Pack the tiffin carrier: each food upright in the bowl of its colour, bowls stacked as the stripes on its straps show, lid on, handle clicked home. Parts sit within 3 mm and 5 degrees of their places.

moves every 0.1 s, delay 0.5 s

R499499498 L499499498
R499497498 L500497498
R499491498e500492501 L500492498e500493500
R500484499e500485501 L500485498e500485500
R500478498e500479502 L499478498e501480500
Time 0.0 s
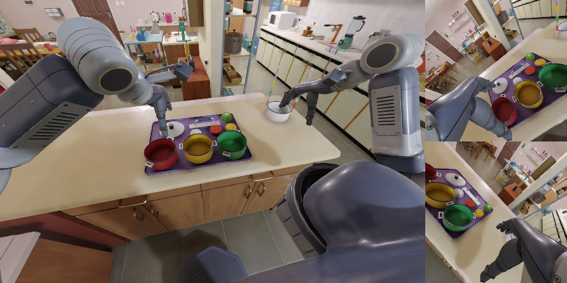C547 R573573352500600500456500590096t515488623i521606624m504606625r487607622l472604602e611579285 L466565333505600506513505401096t515512623i521394624m504394625r487393622l472396602e401548274

R499477498e500480502 L499477498e501481501
R499478498e499480502 L499478498e501481501
R499478498e500479501 L499479499e500480501
R499479498e500479500 L499480498e500480500
R500479498e500479501 L500479498e500479500
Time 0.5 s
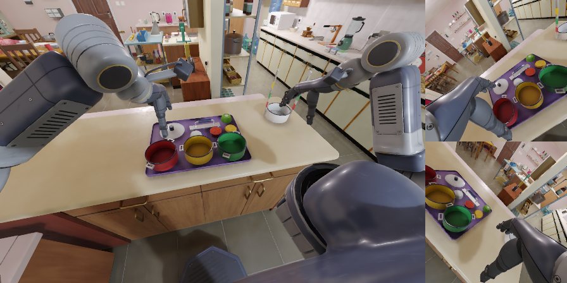C547 R573572352500600500456500590096t515488623i521606624m504606625r487607622l472604602e611578285 L466564333505600506513505401096t515512623i521394624m504394625r487393622l472396602e401547274

R500480498e500481501 L500479498e501480500
R500482498e500483501 L500482498e500484501
R499482499e499483501 L499483498e500484501
R499480499e499481500 L499481498e500481500
R499482498e499481499 L499482498e499480500
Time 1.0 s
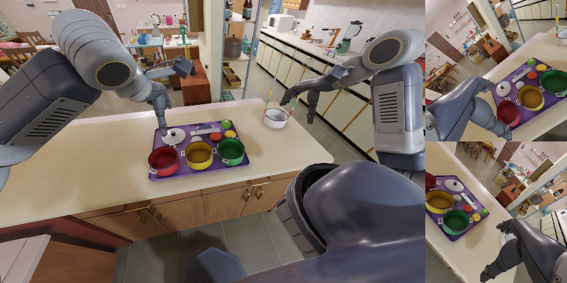C547 R573572352500600500456500590096t515488623i521606624m504606625r487607622l472604602e611578285 L466564333505600506513505401096t515512623i521394624m504394625r487393622l472396602e401547274

R500488497e499487498 L499488498e499485500
R499494498
hold
hold
hold
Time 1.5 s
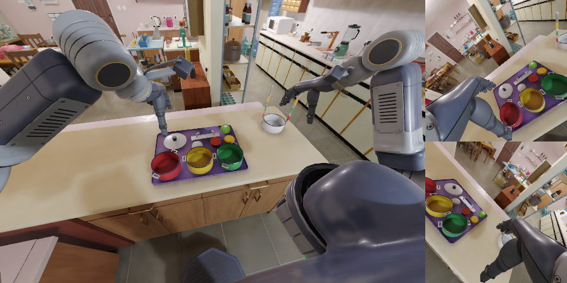C547 R573573352500600500456500590096t515488623i521606624m504606625r487607622l472604602e611578285 L466565333505600506513505401096t515512623i521394624m504394625r487393622l472396602e401548274

R500499498 L500498498
B500499500
B503492500
B507479500
B511466500
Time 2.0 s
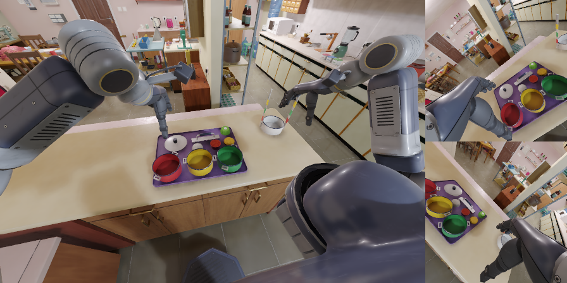C547 R573574352500600500456500590096t515488623i521606624m504606625r487607622l472604602e610579285 L466566333505600506513505401096t515512623i521394624m504394625r487393622l472396602e401549274

B513458500
B515455500
B514456500
B512463500
B508475500
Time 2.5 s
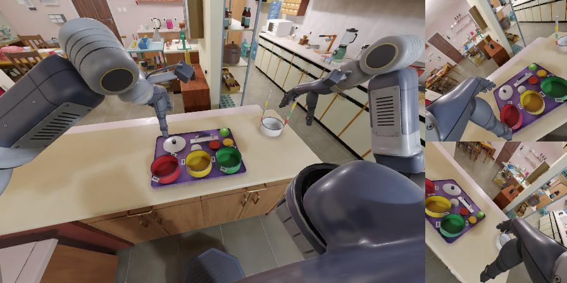C547 R573573353501600500456500590096t515488623i521606624m504606625r487607622l472604602e613580287 L467565334505600507513506401096t515512623i521394624m504394625r487393622l472396602e403549277

B504489500
hold
hold
hold
hold
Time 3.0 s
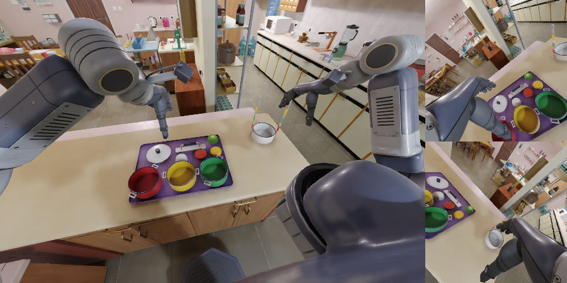C547 R572575351499600499456500590096t515488623i521606624m504606625r487607622l472604602e608579282 L465566332504600505513505401096t515512623i521394624m504394625r487393622l472396602e397548271

hold
hold
hold
hold
hold
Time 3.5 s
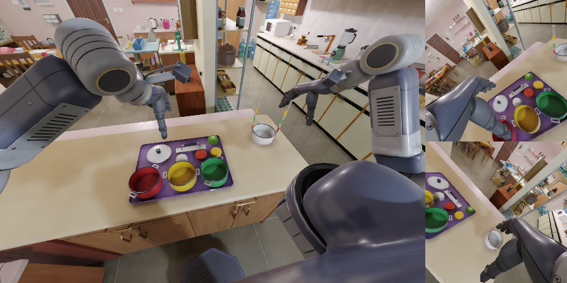C547 R573573353500600500456500590096t515488623i521606624m504606625r487607622l472604602e612579286 L466566333505600506513505401096t515512623i521394624m504394625r487393622l472396602e402549276

R498498497 L498499497
Ri499500500m500496500
Ri497500500m500476497r500484501l500495502
Ri496500500m501449480r500456492l502471507
Ri495500500m502445456r502438465l506442491
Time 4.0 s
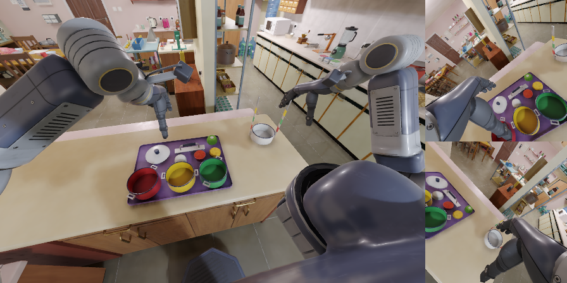C547 R572574352500600500456500590096t515488623i521606624m504606625r487607622l472604602e610579285 L466566333505600506513505401096t515512623i521394624m504394625r487393622l472396602e400548274

Rm502465456r503452448l507441463
Rm501488473r502478457l505467455
Rm501497492l501493466
Rm500499495r500500495l500500489
Rr500500498l501500498
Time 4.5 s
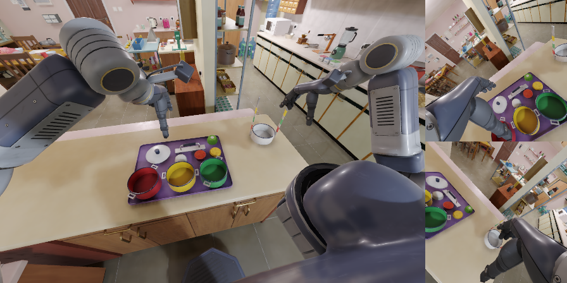C547 R573574353500600500456500590078t515488623i517605624m505556605r488561612l474573608e610579285 L466566333505600506513505401096t515512623i521394624m504394625r487393622l472396602e401548274

Rr500500498l500500498
hold
Rr500500498l500500498
hold
Rr500501499
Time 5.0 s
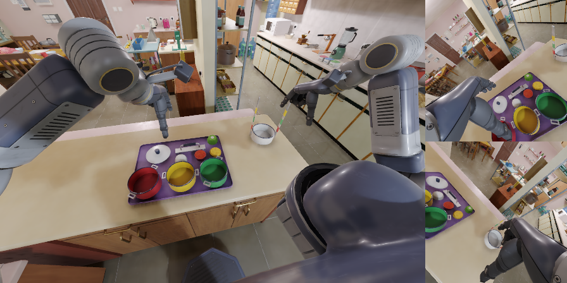C547 R573574353500600500456500590072t515488623i515605624m506544575r490539569l479538562e611579285 L466566333505600506513505401096t515512623i521394624m504394625r487393622l472396602e401548275

hold
hold
hold
hold
hold
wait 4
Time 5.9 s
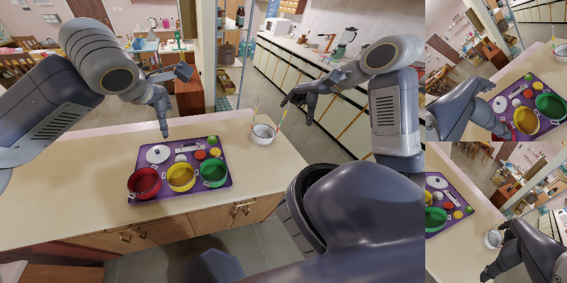C547 R573574352500600500456500590072t515488623i515605624m506544574r490540566l479539560e610579285 L466566333505600506513505401096t515512623i521394624m504394625r487393622l472396602e401548275

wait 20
R491505499500498500500t500508502i500490502
R482511500501496500500t500512502
R472517502501494499500t500508501i500491501
R463522502501492499500t500504500
R458525503502491499500t500499500i500499500
R457527503502490499500t500509501i500491501m500500499r500500498l500501499e489515511
R457527503502490499500t500502500i500499500m501500500r500500499l500501500
R457526503502490499500t500506501i500493501m500500499l500500499
R457526503502490499500t500497499i500505499m500500501r500500501l501500500
R457527503502490499500
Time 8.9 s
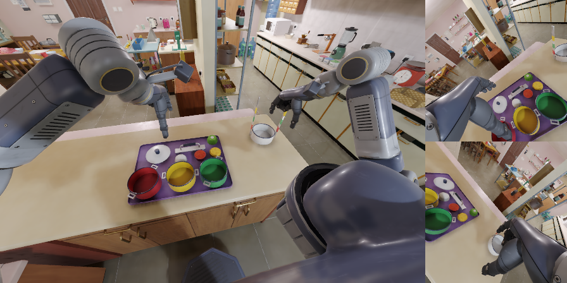C547 R559583354501600501447500585056t515498625i515594625m506544574r490540566l479539560e606587290 L466566333505600506513505401096t515512623i521394624m504394625r487393622l472396602e401548275

R457527503502490499500
R457527503502490499500e484510515
R457526503502491499500e483508515
R458526503502491499500e481509515
R458527503502490500500e479509515
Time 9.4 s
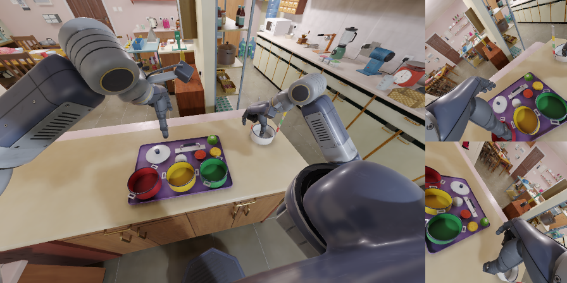C547 R536598357503600505432499573050t515502625i515591626m506544574r490540566l479539559e598595297 L466566333505600506513505401096t515512623i521394624m504394625r487393622l472396602e401548275

R457527503502490500500
R457526504502490499500
R457527504502490499500
R457527503502491499500
R458526503502491499500
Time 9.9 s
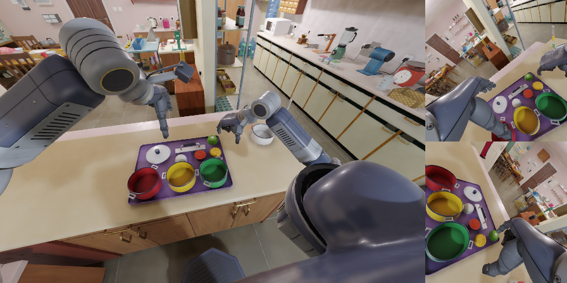C547 R513613360504600508419498559054t515500624i515594625m506544575r490540566l479539559e589600305 L466566333505600506513505401096t515512623i521394624m504394625r487393622l472396602e401548275

R458526503502490500500e474501516
R458527503502490500500
R458527504502490499500
R458526504502491499500
R460524504502491500500
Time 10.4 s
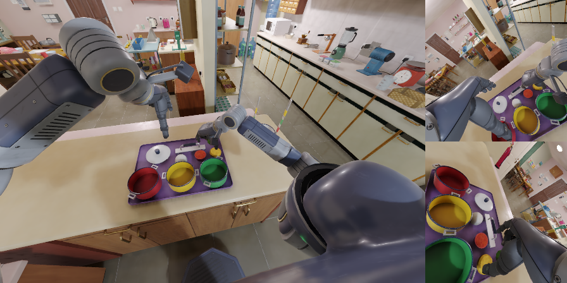C547 R489628363504599511410499543054t515500624i515594625m506544575r490540566l479539559e575603314 L466566333505600506513505401096t515512623i521394624m504394625r487393622l472396602e401548274

R464522503502492500500
R472517502502494500500
R482510501502496500500
R492504500501498501500
hold
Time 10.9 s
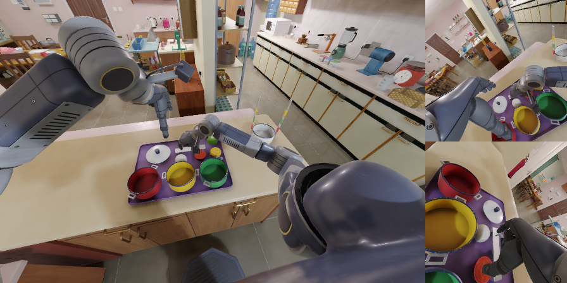C547 R466643366504599515403500526054t515500624i515594625m506544575r490540566l479539559e558603322 L466565333505600506513505401096t515512623i521394624m504394625r487393622l472396602e402548274

hold
hold
hold
hold
hold
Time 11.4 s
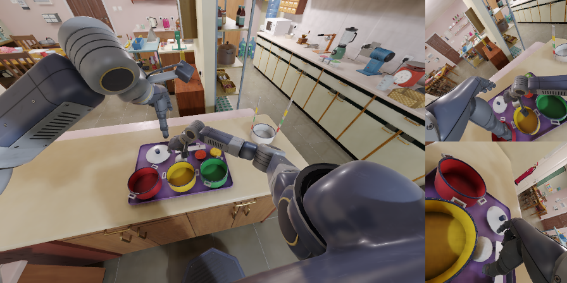C547 R456650367503598517401500517054t515500624i515594625m506544575r490540566l479539559e551603323 L467565333505600506513505401096t515512623i521394624m504394625r487393622l472396602e402548274

R500498498
hold
R501499498
hold
hold
R500508499e498499501
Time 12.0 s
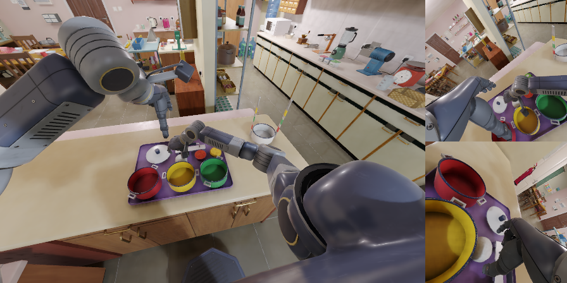C547 R456650367503599517401500517054t515500624i515594625m506544575r490540566l479539559e551603323 L467565333505600506513505401096t515512623i521394624m504394625r487393622l472396602e402548274

R500518499
R500524499
R500524498t500504500i500495500
R500520498t500505500i500494500
R500515498t500505500i500494500
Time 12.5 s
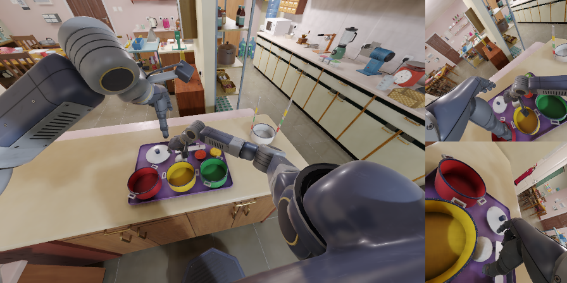C547 R456652367503599517401500517054t515500624i515594625m506544575r490540566l479539559e551603323 L467565333505600506513505401096t515512623i521394624m504394625r487393622l472396602e402548275

R500507499t500505500i500494500
Rt500505500i500494500
Rt500504500i500494500
Rt500502500i500497500m500500499
Rt500507500i500493500m500500497r500500497l500500498
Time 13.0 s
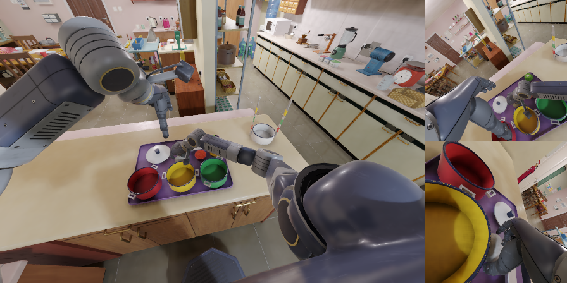C547 R456663367503599517401500517047t515504624i515589625m506544575r490540566l479539559e549607320 L467565333505600506513505401096t515512623i521394624m504394625r487393622l472396602e402548274

hold
Rt500508500m500500497r500500497l500500497
Ri501493500m500500497r500500497
R500497498m500500497r500500497l500500498
R500489498m500500497r500500497l500501498
R501479499
R501465499m500500497r500501498l500501498e503486510
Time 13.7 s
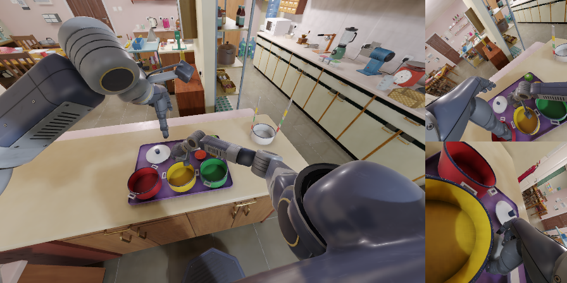C547 R456664367503599517401500517042t515507624i515584625m506544572r490540564l479539557e549607320 L467565333505600506513505401096t515512623i521394624m504394625r487393622l472396602e402548274

R502454499e504481513
R508450501500503500500e507481512
R516452503500506500500m500501499r500501499e511483509
R527460506500509500500
R538470508499512499500
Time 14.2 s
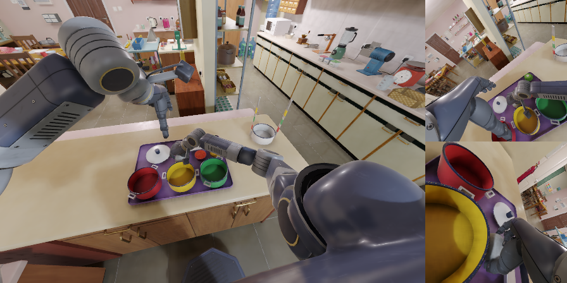C547 R456658367503599517402500517042t515507624i515584625m506544568r490540560l478540554e551604322 L467565333505600506513505401096t515512623i521394624m504394625r487393622l472396602e402548274

R545482510499514500500
R549493512500515500500e529503488
R550501512500516499500e529505485
R550504511500517499500e526507483
R549505511500517500500e523508481
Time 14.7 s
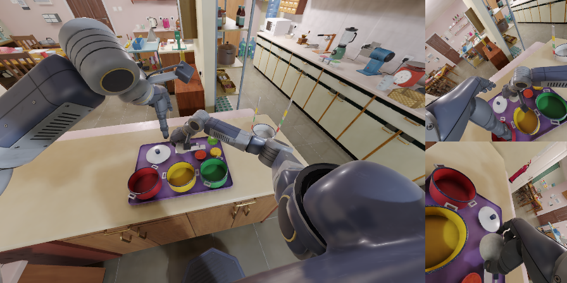C547 R465634370504598517404499528042t515507624i515584625m506545565r490541558l478541553e560598325 L467566333505600506513505401096t515512623i521394624m504394625r487393622l472396602e402548274

R549505512500516500500e521508481
R549505512500516499500e518507482
R549505511500516499500e516506483
R549505511500516500500e515504483
R549505512500516500500
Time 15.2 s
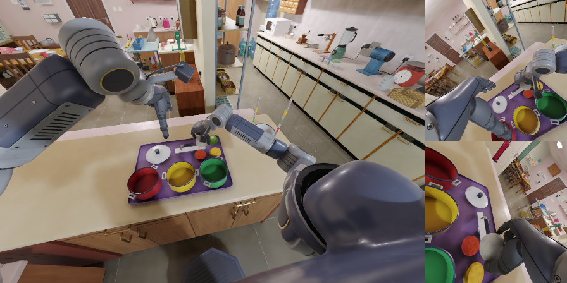C547 R492632376509599514417500555042t515507624i515584625m506545565r490542558l478541553e575601315 L466566333505600506513505401096t515512623i521394624m504394625r487393622l472396602e401548274

R549504512500516499500
R549504512500516499500
R549505512500517499500e509501489
R549505511500517500500t502507500i500494500e509499490
R550504511501516500500e507499492
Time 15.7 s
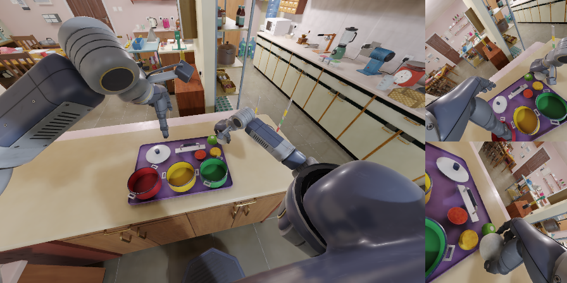C547 R519636383513599511437500578042t515507624i515584625m506545565r490542558l478541553e585605304 L466565333505600506513505401096t515512623i521394624m504394625r487393622l472396602e401548274

R550504512500516499500e505499495
R549505512500516499500e504497498
R548505514500516500500e503495501
R545505520501514500500e501492509
R540505527501512499500t499506500i500493500
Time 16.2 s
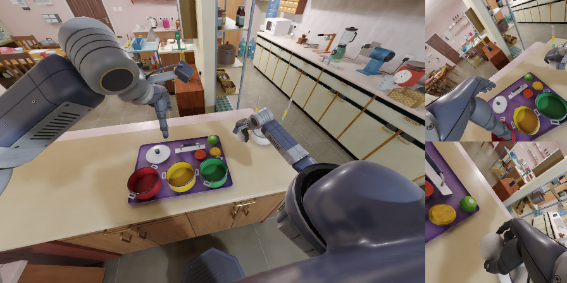C547 R547639390515599506464500593042t516507624i515584625m506545565r490542558l478541553e589606298 L466566333505600506513505401096t515512623i521394624m504394625r487393622l472396602e401548274

R530505534500509499500
R520505537500506499500
R511503530
R504501520
R500499509
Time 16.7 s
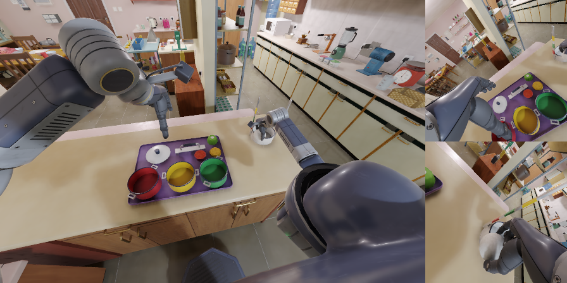C547 R573643400517599501492500600042t517507624i515584625m506545565r490542558l478541553e590602300 L466566333505600506513505401096t515512623i521394624m504394625r487393622l472396602e401548275

hold
R499498498501500500500
hold
hold
hold
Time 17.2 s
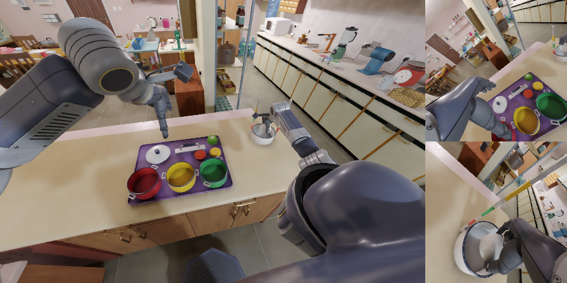C547 R582645415517598499500501600042t516507624i515584625m506545565r490542558l478541553e585596311 L466566333505600506513505401096t515512623i521394624m504394625r487393622l472396602e401548274

hold
hold
R499498497
R499497497
hold
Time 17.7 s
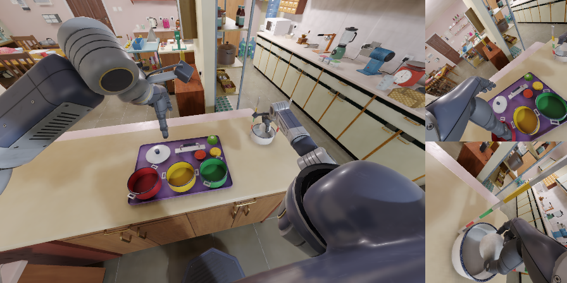C547 R582645416517598500500500600042t516507624i515584625m506545565r490542558l478541553e585596312 L466566333505600506513505401096t515512623i521394624m504394625r487393622l472396602e401548274

hold
hold
R499506499
R499515500
R499522499
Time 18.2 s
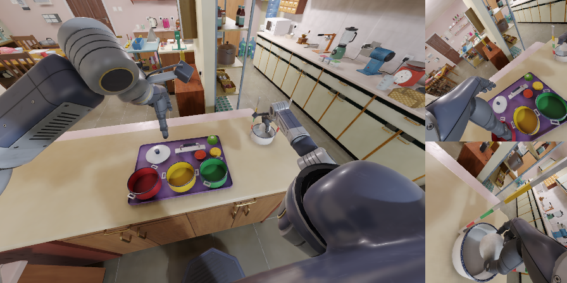C547 R582645415517598500500500600042t516507624i515584625m506545565r490542558l478541553e585596312 L466566333505600506513505401096t515512623i521394624m504394625r487393622l472396602e401548274

R500524499
R500524499e493504503
R499521498t499507500e494502503
R499515498
R499510498t499505500i501495500
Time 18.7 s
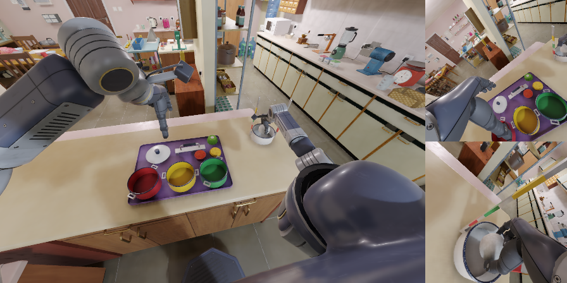C547 R582651416517598500499500600042t516507624i515584625m506545565r490542558l478541553e583598312 L466566333505600506513505401096t515512623i521394624m504394625r487393622l472396602e401548274

R500505498t500502500i500498500
R499501498t501499500i500501500
Rt501498500i500502500
Rt501497500i500503500
Rt500496500i500504500
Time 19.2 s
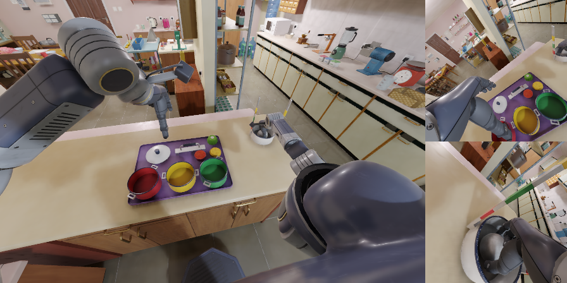C547 R582662416517598500500500600042t515507624i515584625m506545565r490542558l478541553e580600312 L466566333505600506513505401096t515512623i521394624m504394625r487393622l472396602e401548274

hold
R500497498t500499500i500503500m500499504r500499503l500500502
R500488498m500500506r500498503
R500476498m500499507r500499506l501498503
R499462497l501498503
R499454493t499500500m500500503l501499504
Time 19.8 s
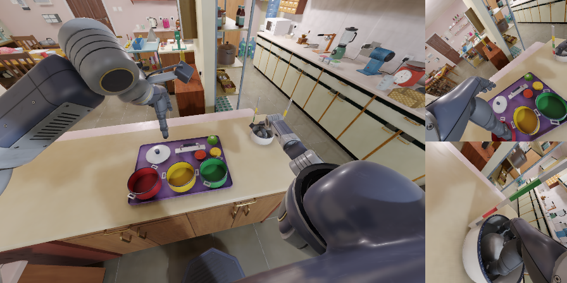C547 R582663416517598500500500600048t516503624i515588625m506545565r490542558l478541553e580600312 L466566333505600506513505401096t515512623i521394624m504394625r487393622l472396602e401548274

R496459479r500500502l500500502e519495487
R492470463500499500500m500500501l500500502
R483483455500497501500
R473493454500495502500
R462498461500492503500
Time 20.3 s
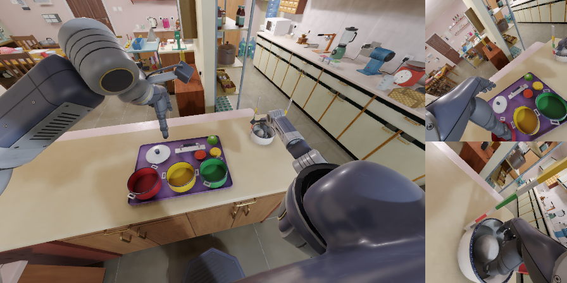C547 R582651415517598500499500600049t516503624i515590625m506543573r490540564l479539557e584598311 L466566333505600506513505401096t515512623i521394624m504394625r487393622l472396602e401548274

R455498469501489503500e498514484
R451499473501487503500e497511488
R451499473500487504500e495511491
R451498473500487504500e493511493
R452498473501488504500e493510494
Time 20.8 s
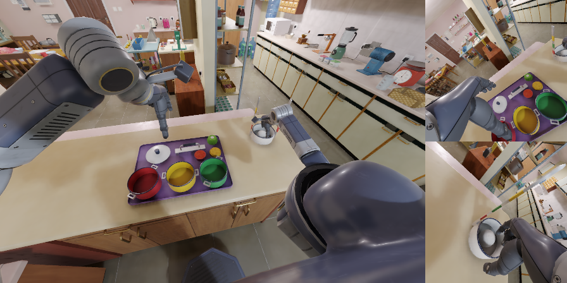C547 R573639396516599502494499600049t515503624i515590625m506544574r490540566l479539559e591606295 L466565333505600506513505401096t515512623i521394624m504394625r487393622l472396602e401548275

R452498473502488504500e492509495
R452498474502488503500
R451498474501487503500
R451498474501487504500
R452498474501488504500e491506503
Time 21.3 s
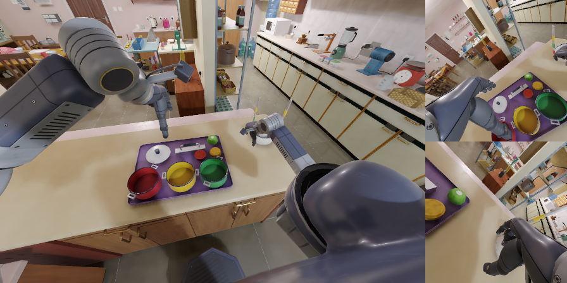C547 R547639382509599507471496596049t515503624i515590625m506544574r490540566l479539559e589612289 L466566333505600506513505401096t515512623i521394624m504394625r487393622l472396602e401548274

R452498473501488503500e491504505
R452498473501488503500e489504507
R453497474501488504500e488505508
R453498474501487504500e487505509
R452498474502487504500e485504511
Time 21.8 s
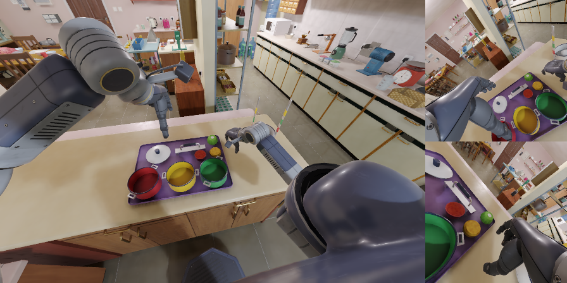C547 R520638369500599511450490586049t515503624i515590625m506544574r490540566l479539559e584617288 L466566333505600506513505401096t515512623i521394624m504394625r487393622l472396602e401548275

R452498474502488503500e484502513
R452498474502488503500e482501515
R452498474501488504500e481501515
R453498474501488504500e480501516
R453498474502488504500e478499518
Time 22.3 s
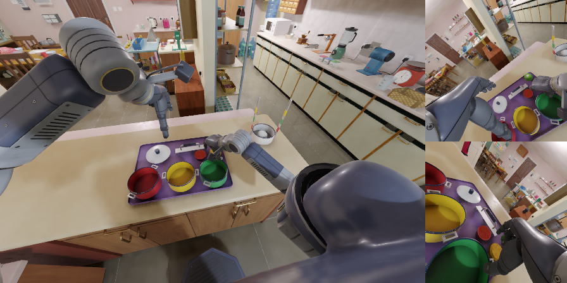C547 R494637356491599512432485572049t515503624i515590625m506544574r490540566l479539559e577619292 L466566333505600506513505401096t515512623i521394624m504394625r487393622l472396602e401548275

R453498474502488504500
R453500474501488504500
R454503475501489503500
R457508475501492502500
R461513477501495502500e474501506
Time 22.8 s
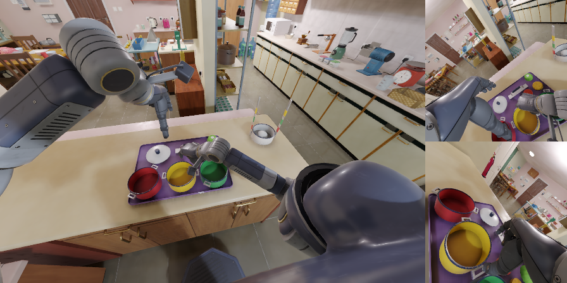C547 R467636342482598512419479554049t515503624i515590625m506544574r490540566l479539559e566620301 L466566333505600506513505401096t515512623i521394624m504394625r487393622l472396602e401548275

R472515482501497502500
R483512488
R493506494
hold
R501499499
